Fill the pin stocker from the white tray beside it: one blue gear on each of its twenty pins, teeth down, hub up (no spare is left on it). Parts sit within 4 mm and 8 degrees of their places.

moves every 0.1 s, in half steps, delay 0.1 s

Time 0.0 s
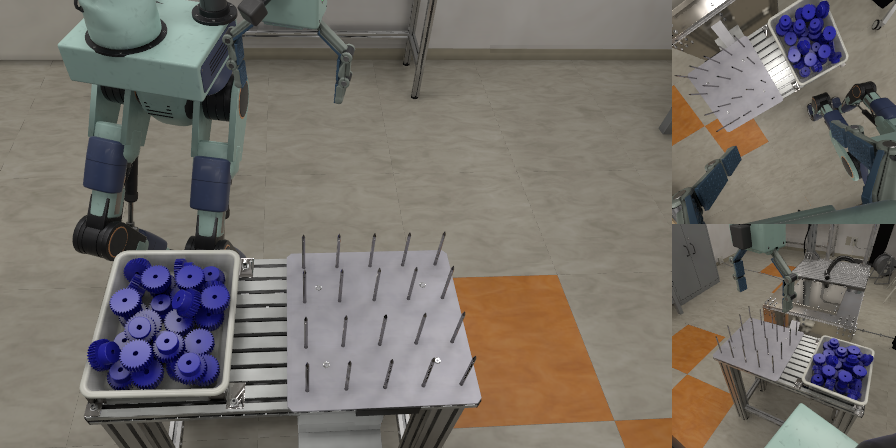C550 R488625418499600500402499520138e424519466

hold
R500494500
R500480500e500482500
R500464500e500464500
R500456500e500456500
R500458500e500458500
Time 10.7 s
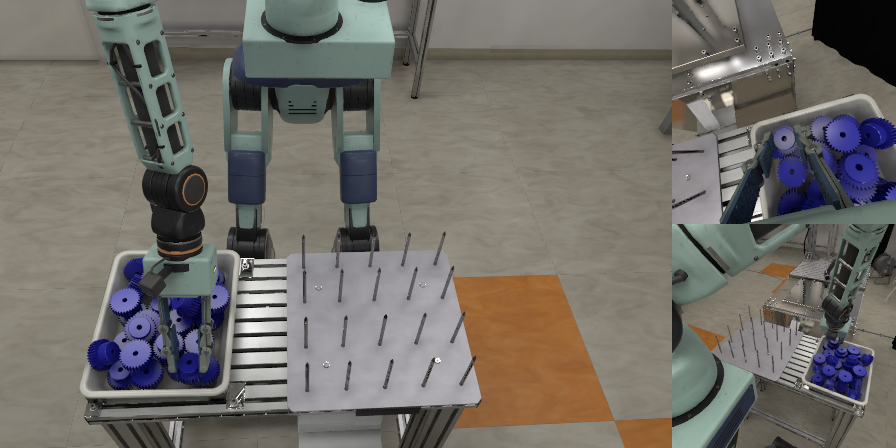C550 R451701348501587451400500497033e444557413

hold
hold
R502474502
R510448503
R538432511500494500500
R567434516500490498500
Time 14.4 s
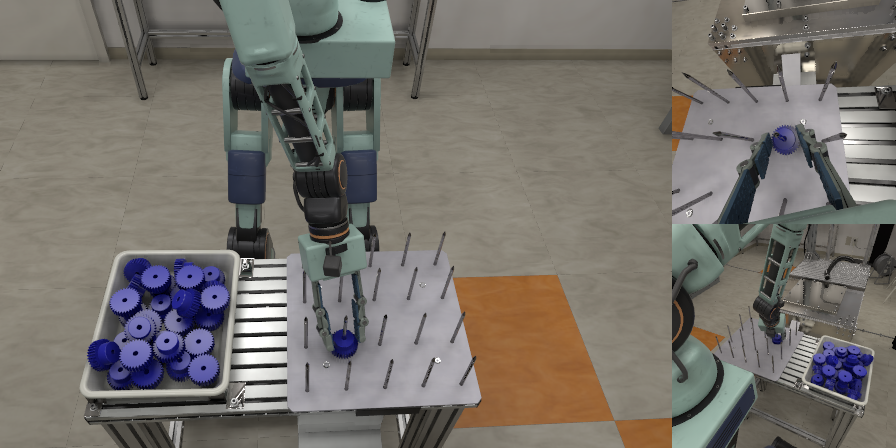C550 R512708364516587454405501468043e477562398

R498436500500500500497
R494406499500502502500
R484392498500506500500
R451402499500518500500
R417424498500532500500e483428563
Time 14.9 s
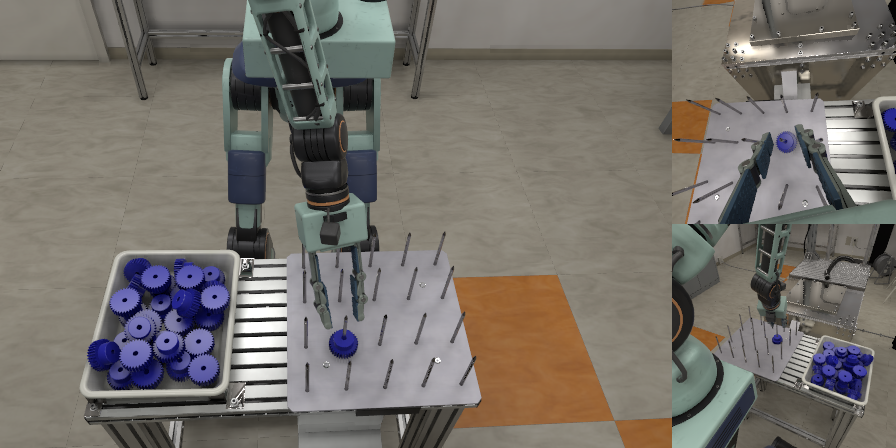C550 R507684364513587452403500474040e478538411

R396456497500540500500e474458544
R382484497500544502500e473480524
R378502498500546502500
R380512497500546500500
R380522497500546500500
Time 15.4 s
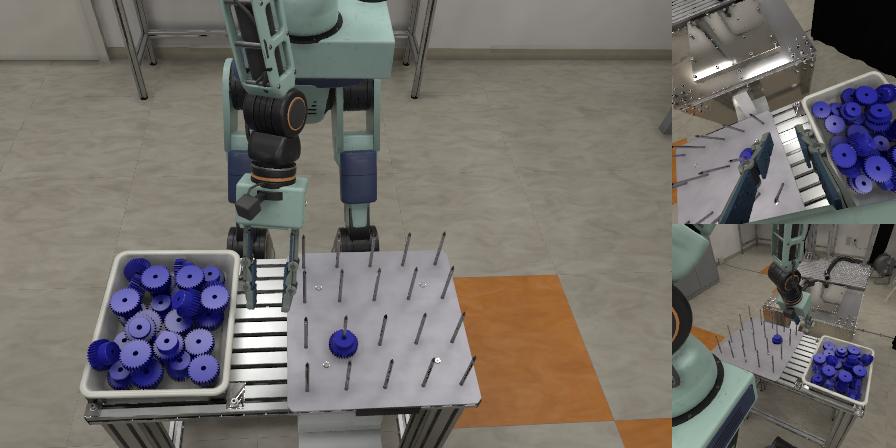C550 R476679363492587452401500515040e470533418

R382530497500546502500
R386538497500544502500
R396542495500540502500
R416544492500530502500
R446542488500518502500
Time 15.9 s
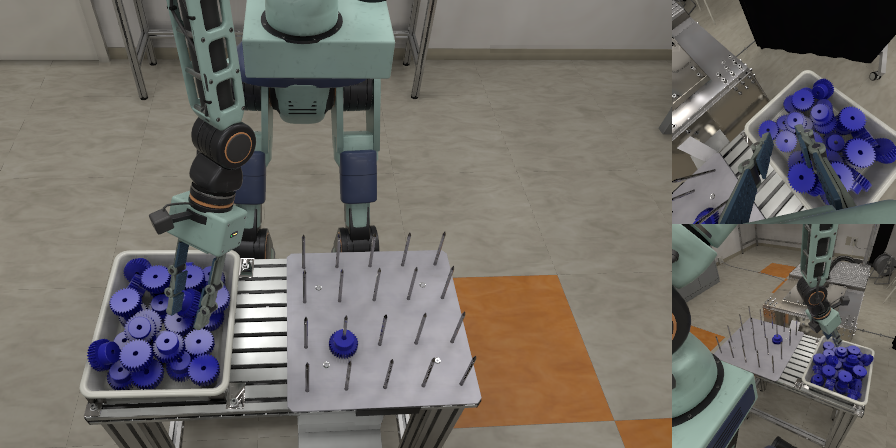C550 R447690362475587458414499551040e463543412

R472528490
R491514493500502500500
hold
hold
hold
R497514494
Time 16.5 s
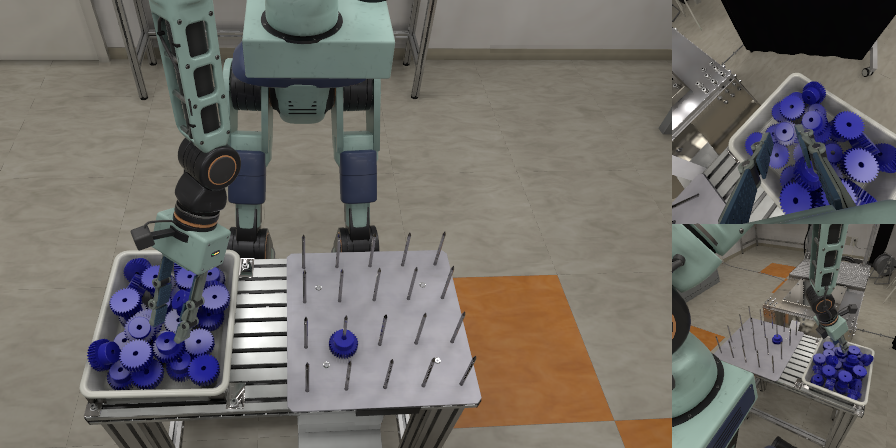C550 R443694360473587460416499554040e462547410

R492528487
R490532485
R490524487
R495512493
hold
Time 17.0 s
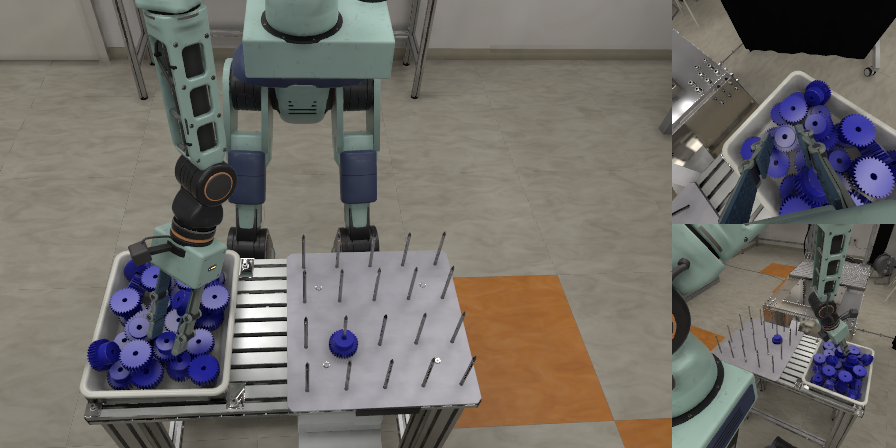C550 R441700357473587460416499554040e460554407

R500500500
R500500500500502500484
hold
hold
hold
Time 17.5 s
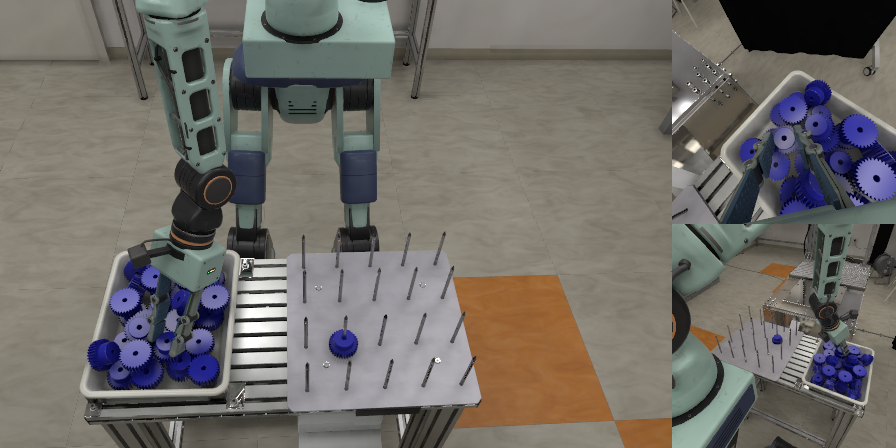C550 R441701357473587460416499555034e461554406

hold
hold
hold
hold
R512474510500486500500e483476523
R527448520500472500500e476450542
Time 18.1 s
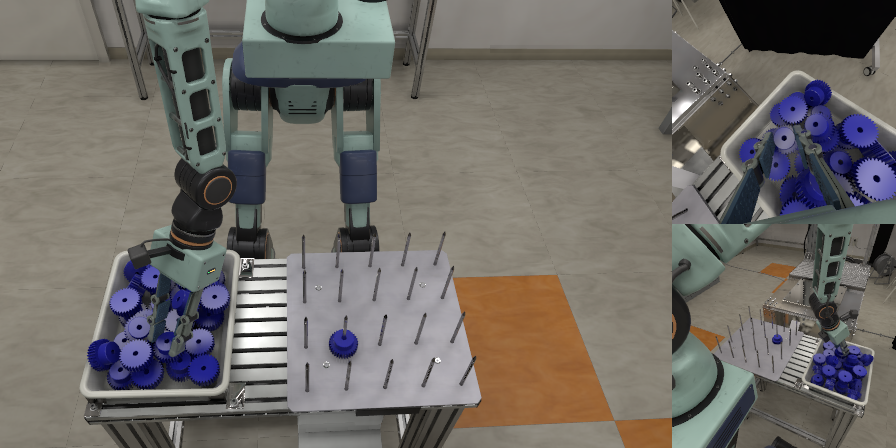C550 R442699358474587459414499551033e459552408

R557436516500466500500
R589442501500464500500
R611458484500468500500
R618470475500476498500
R623474470500478498500
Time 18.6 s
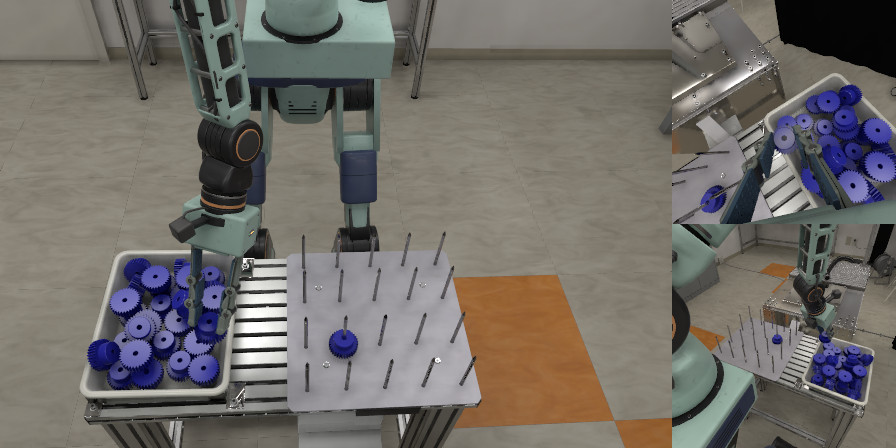C550 R463686358487587453403499525033e464540414

R619474468500478500500
R619474468500478500500
R621474468498478498500e567488500
R619476468498478498500e563490503
R613478471500478498500e567494504
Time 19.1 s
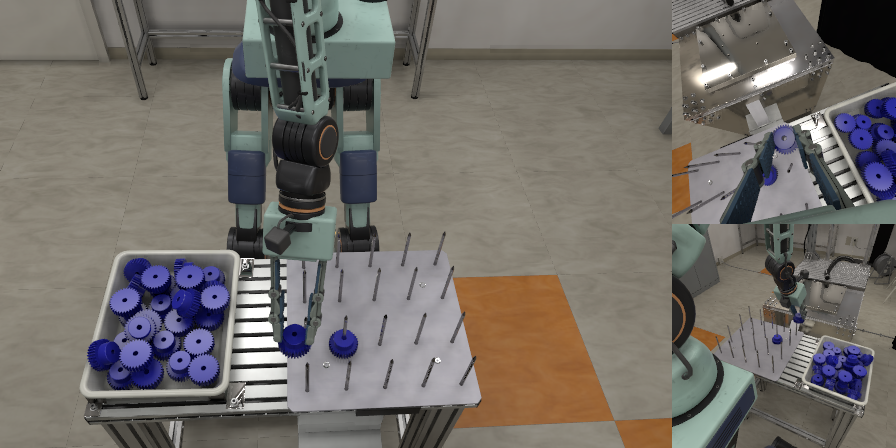C550 R499678348499587451400500503033e489535413

R588496477500482500500e550506497
R558514485498488500500
R531518491
R510510497
R500504500
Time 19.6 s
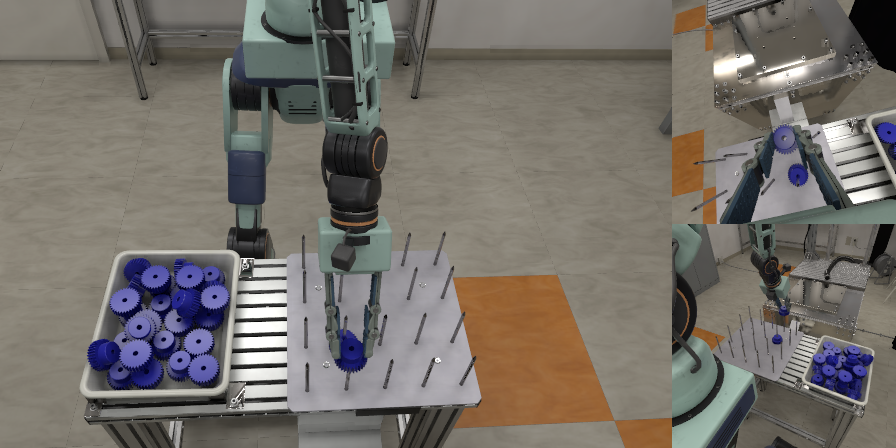C550 R514680345503587450400500493033e497538411

hold
hold
hold
R500518500502500502500
R500538500
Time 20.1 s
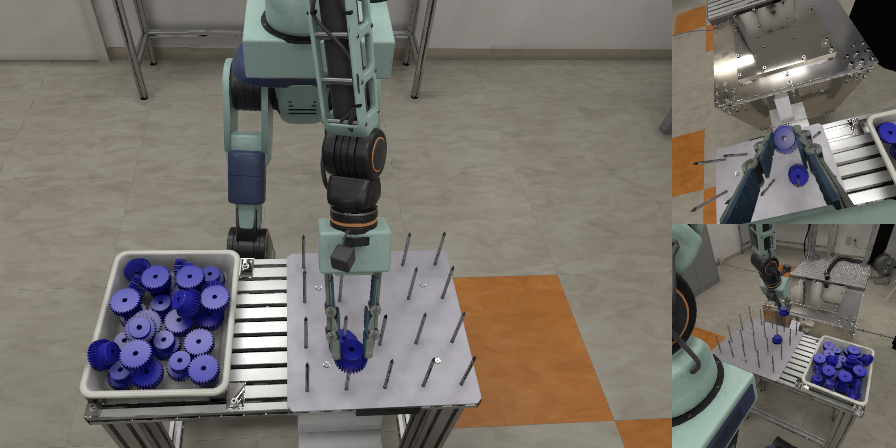C550 R514680345503587450400500493033e497538411

R502558500500500502500
R500572500
R500586502
R500588500
R500570500
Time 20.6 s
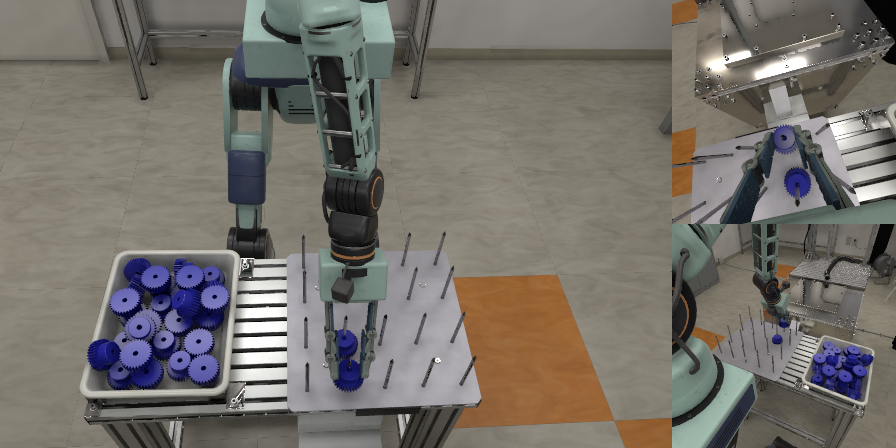C550 R514699345502587451400499493033e497552402

R500546502500500500510
R500520502
hold
hold
hold
hold
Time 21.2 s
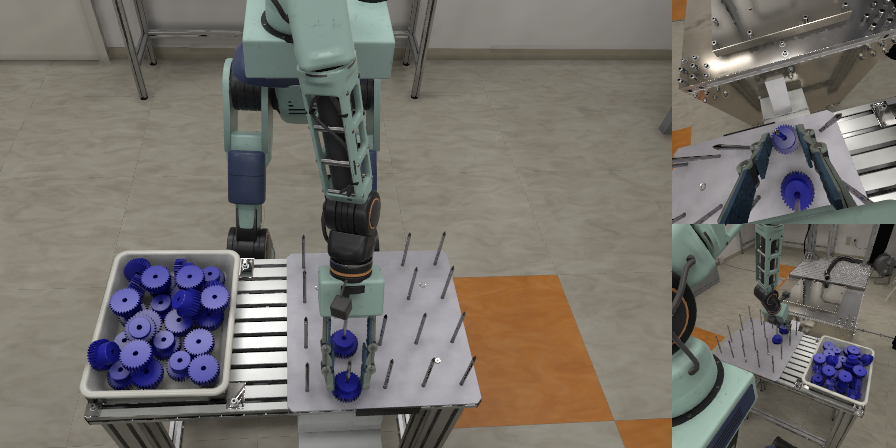C550 R514708345502587451400499493043e496562397

R500472500
R500440500
R500408500
R496390501e506404556
R476386503504498501500e497402565
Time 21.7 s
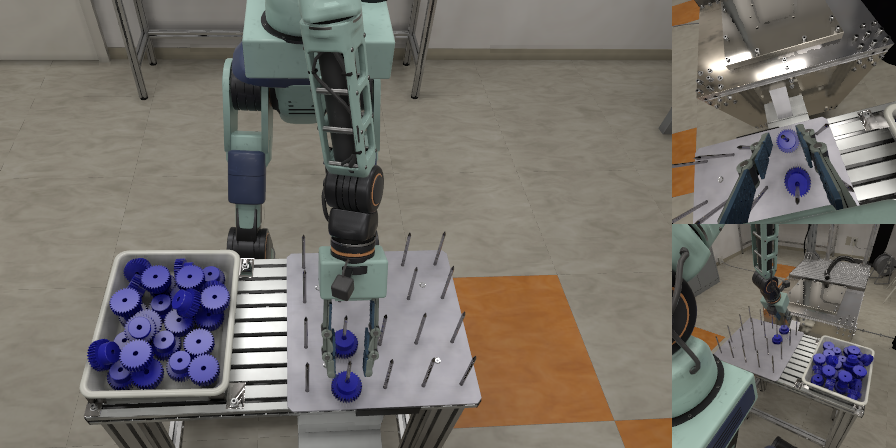C550 R514689345502587451400499493043e497545406

R453394509506494501500e492410568
R423422515508492503500e470432557
R396454523513490506500
R380482526515488506500
R382498525515488506500
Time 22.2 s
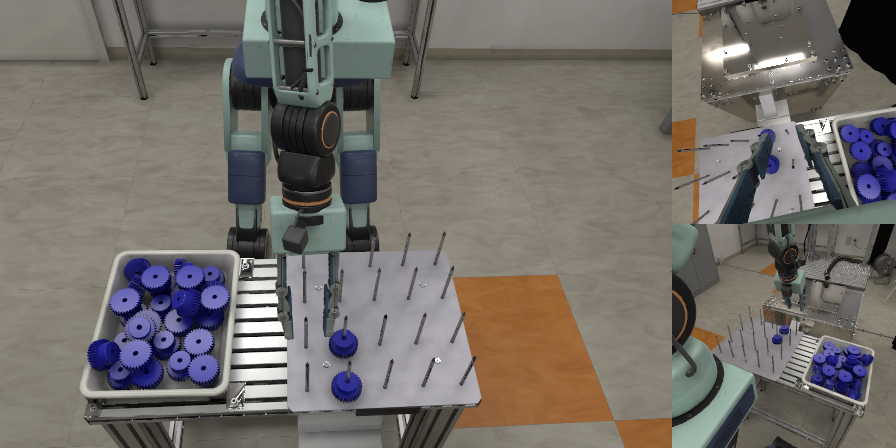C550 R491671350503591459401496485043e486529419

R380510526515488506500
R382516525515488506500
R382522525515488506500
R383528527515488506500
R384534525513488506500
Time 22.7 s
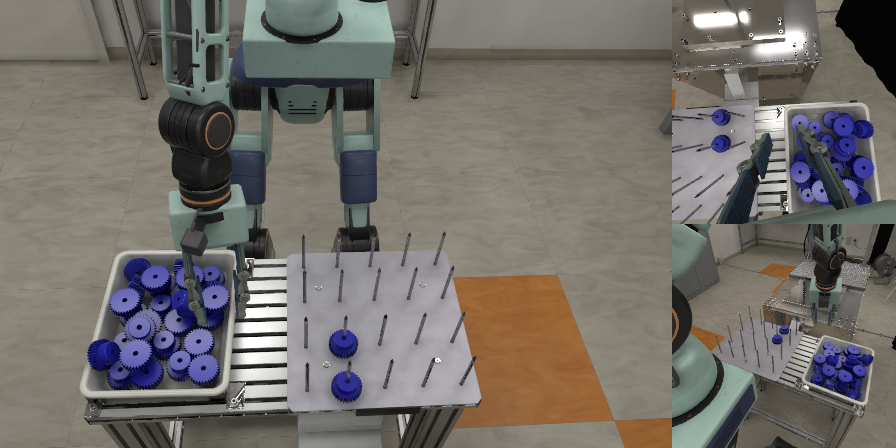C550 R459676357502596473404495473043e467532420

R386538525513488506500
R390540524513490506500
R396542523511490506500e457544484
R423546515509492505500
R453546507507496503500
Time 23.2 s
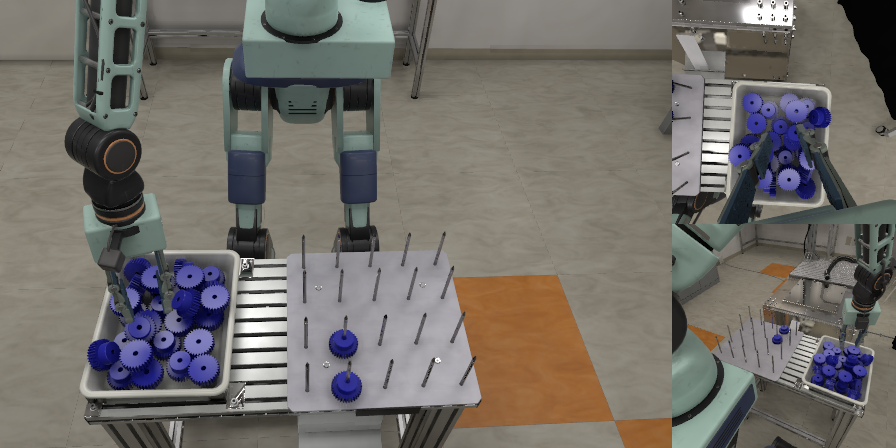C550 R431687363501599484408494462043e453544416

R478534501
R494514499
R500504500498500502500
hold
hold
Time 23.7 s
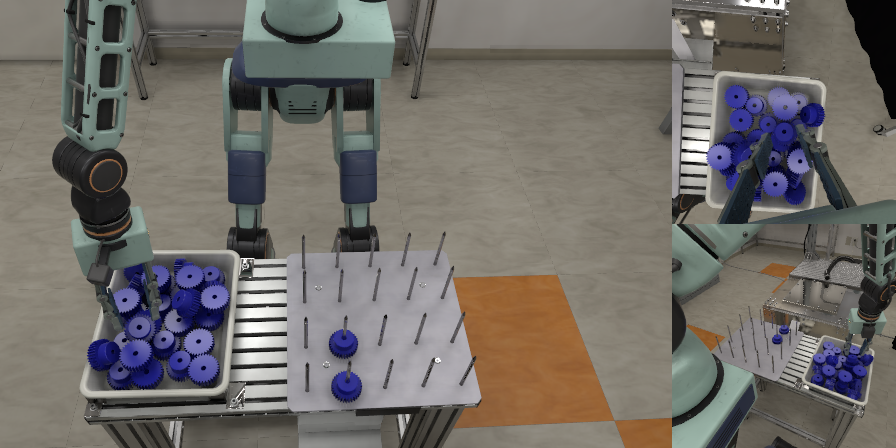C550 R429692363500599485408494461043e451548414

hold
R500516498
R499532496
R499534494
R499528496
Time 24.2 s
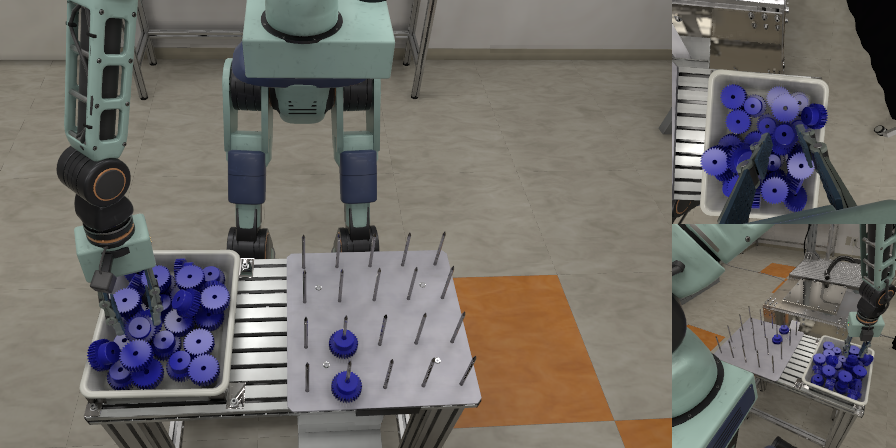C550 R428697362499599485408494461043e450552412

R500516498
hold
hold
R500498500500500500481
hold
hold
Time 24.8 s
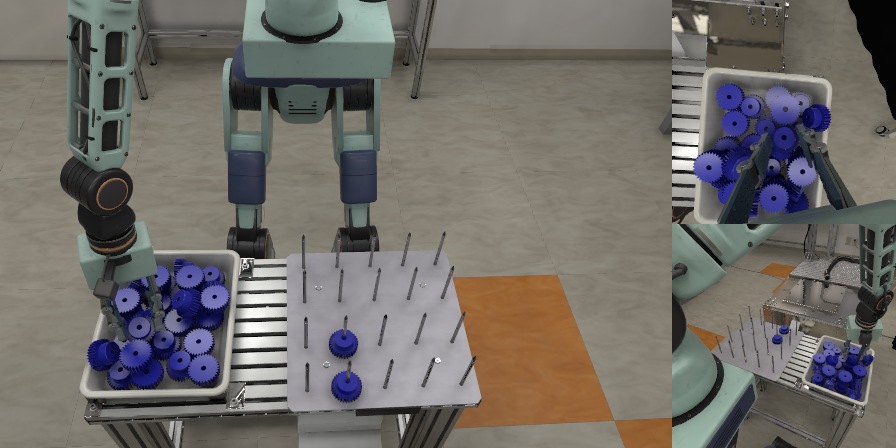C550 R428699362499599485408494461043e450554412

hold
hold
hold
hold
hold
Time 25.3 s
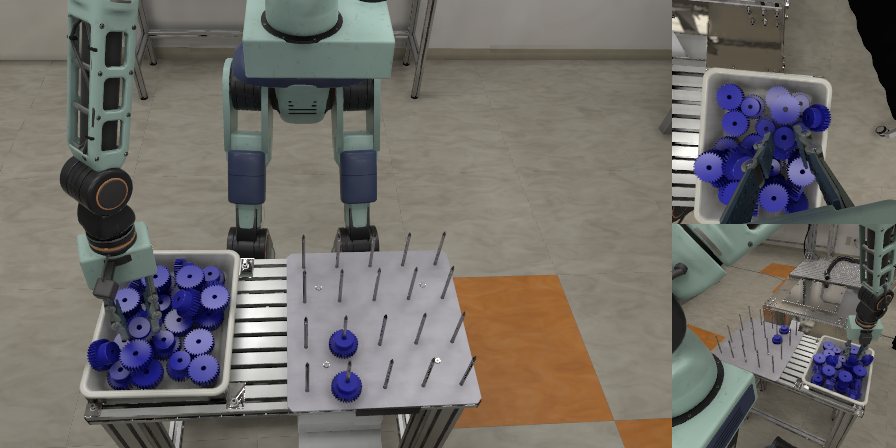C550 R428699362499599485408494461034e450554412

R505472503500498500500
R515442508500494498500
R547432517497484494500
R581442529495472491500
R602458534494464487500
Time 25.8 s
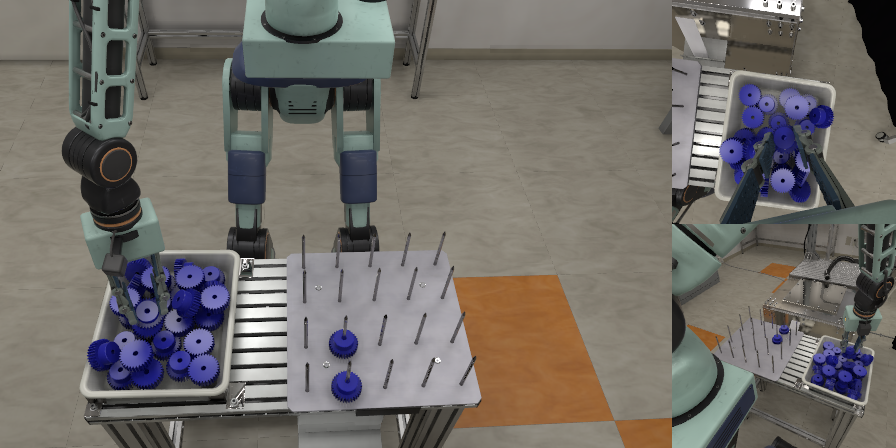C550 R438686366505598482413495451034e451541420

R612476534494460485500
R616484531493460483500
R620484533493460483500
R616482531491460483500
R618484533491458483500
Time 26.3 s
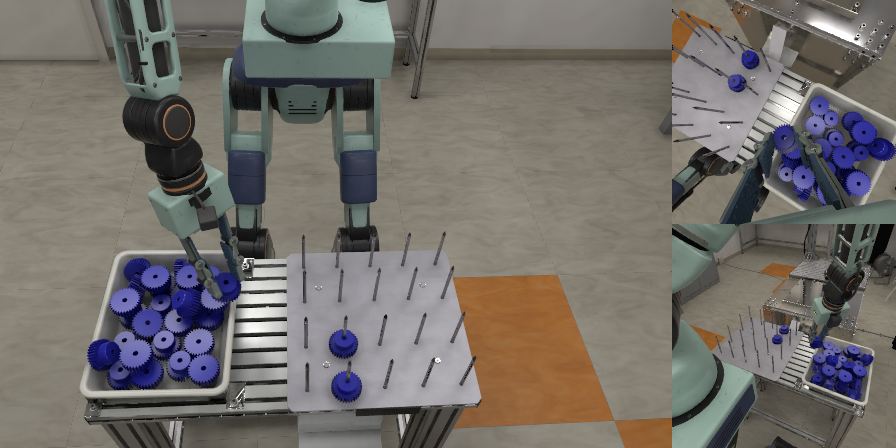C550 R470680375525595481437501422034e446536429

R616484531491460483500
R618484533493458483500
R618482533493458483500
R609486528492462485500
R586504522494470487500
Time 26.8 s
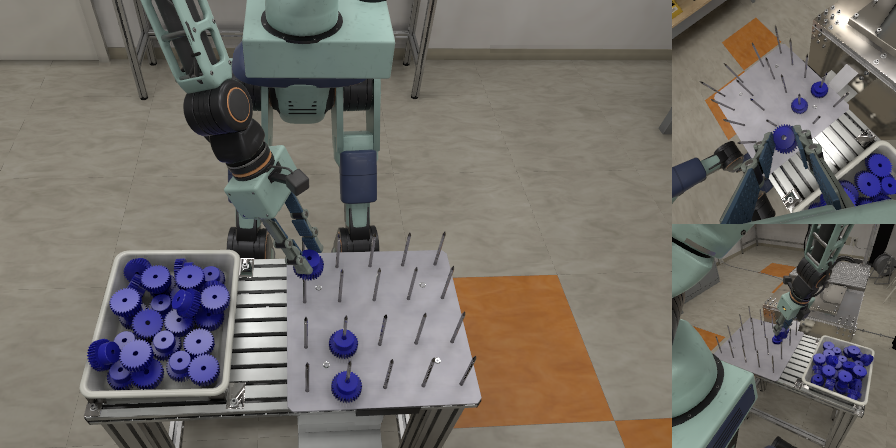C550 R502676384544589488471501404034e442539429

R561520515497480490500
R529520508497490494500
R508512503
hold
R500502500
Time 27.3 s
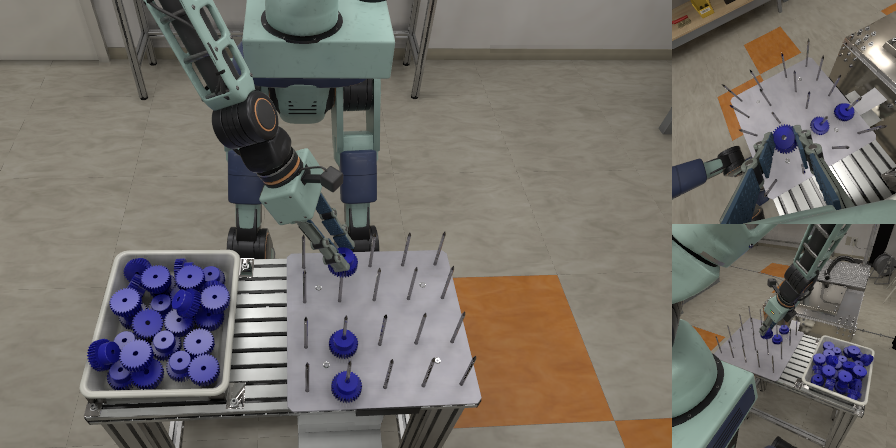C550 R510679386549586490481500402034e440545425

hold
hold
R498516500500500498500
R498536500
R498560500500500498500
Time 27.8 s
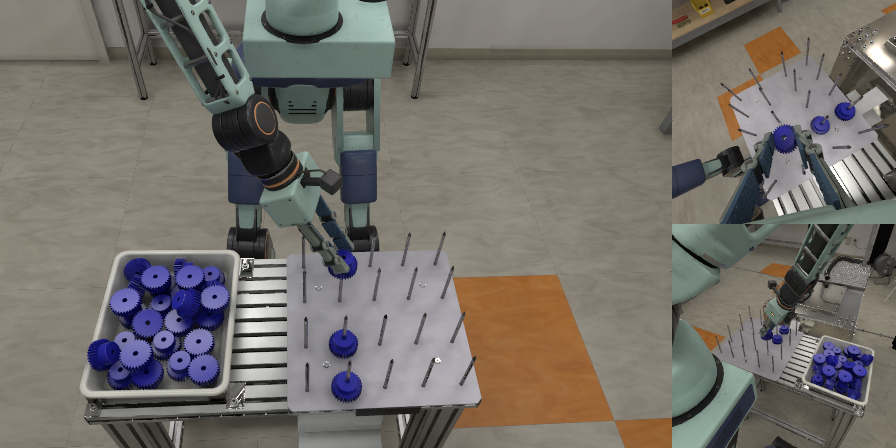C550 R510683386550586491481500402034e439549423

R500574500
R500586500
R498586500
R498568502
R500542500500502502510
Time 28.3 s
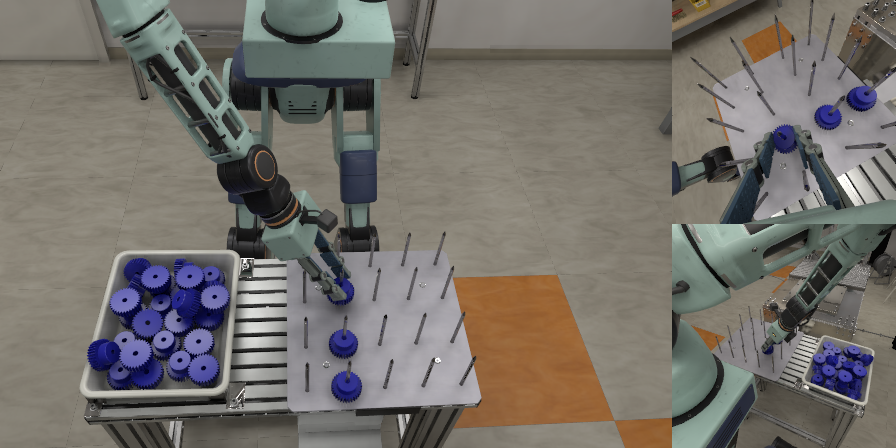C550 R510705386551586491481501402034e436568414

R500520500500500502509
R500506500500500500500
hold
hold
hold
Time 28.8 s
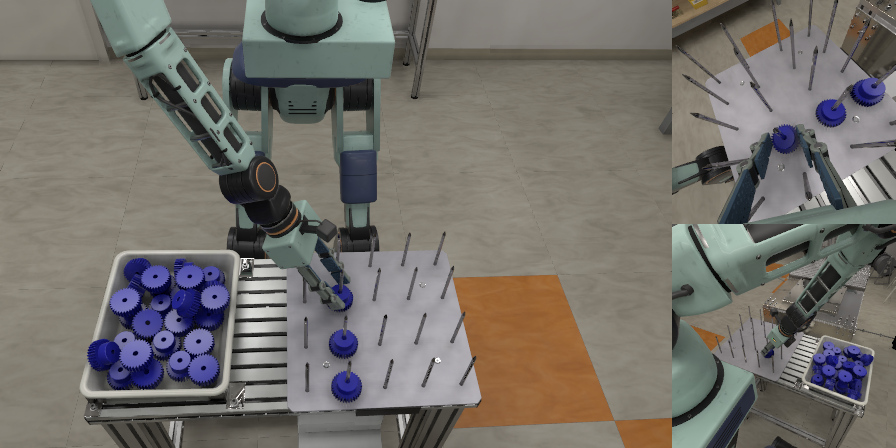C550 R510707386551586490481500402044e436571413

hold
hold
hold
R500472500505500503500
R498440498509498509500
R485416494516498514500e572388506
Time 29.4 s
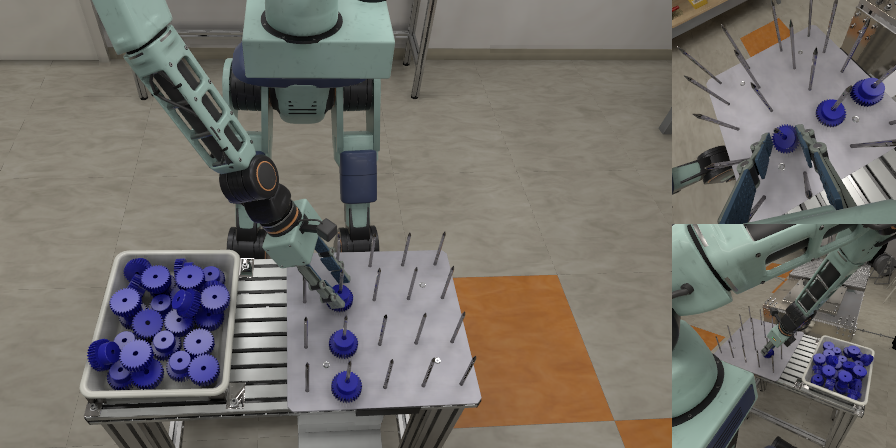C550 R510703386549587492481502402043e440562413

R468406489520498515500e575384517
R437418481518500514500e550412527
R406444477518500512500e520450525
R389468476516498512500e498482516
R383480475516498512500e491498507
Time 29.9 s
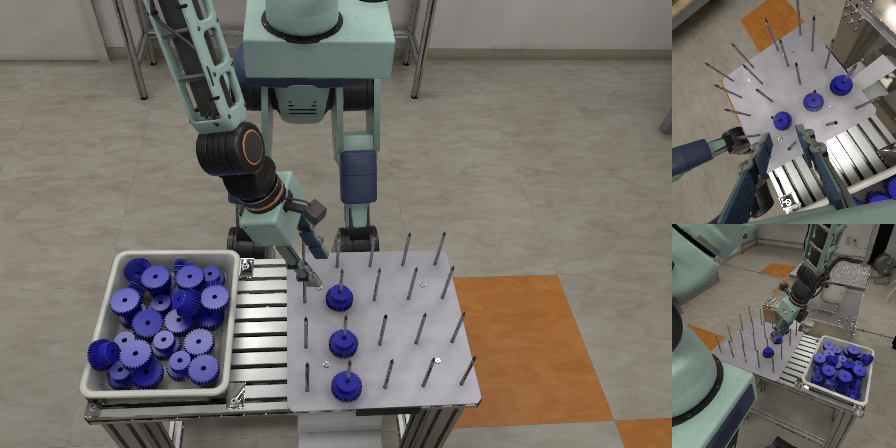C550 R493683382537593507480515403043e451542419

R381490475516498510500e488512498
R383498475514498510500
R381506473514500512500
R385514474514500512500
R385522476512498510500
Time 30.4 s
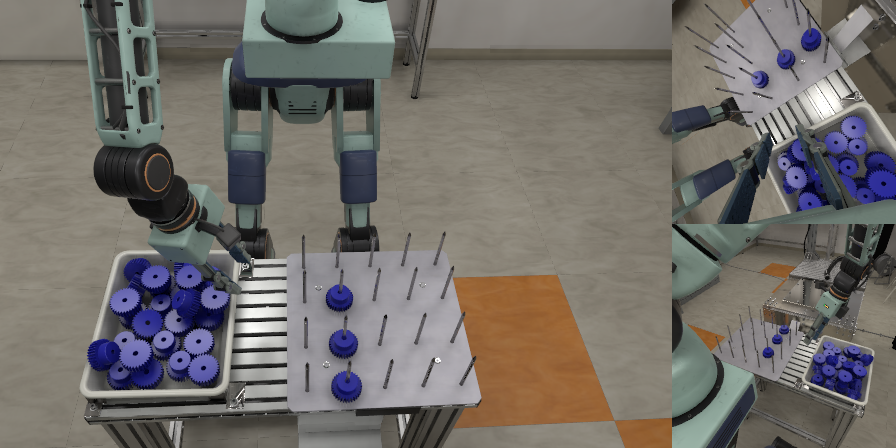C550 R461682375528594520479526406043e446550416

R394526479512498510500
R419534488509500509500
R455540495505500507500
R478532501
R494516501
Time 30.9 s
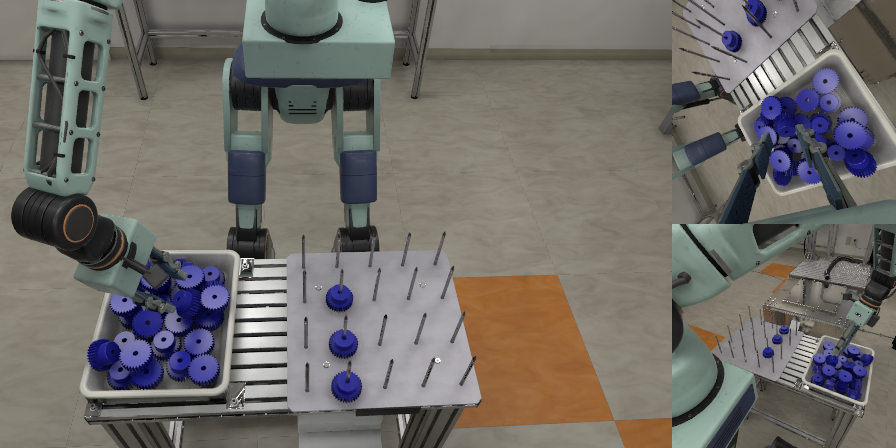C550 R440690371521593529478533408043e443563411

R500506502
hold
hold
hold
R505514505
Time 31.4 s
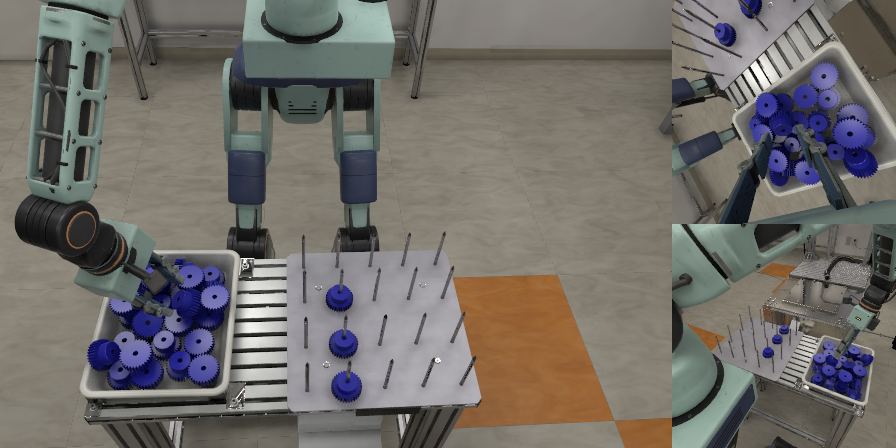C550 R439691371521594528478533408043e443563411

R508530511
R508534511
R507528509
R505516505
hold
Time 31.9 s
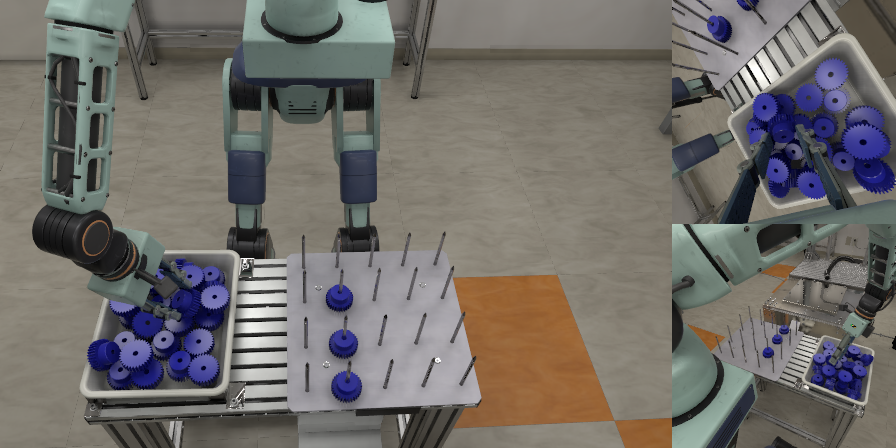C550 R441698374521594528478533408043e443566410

hold
R500500500500500500481
hold
hold
hold
hold
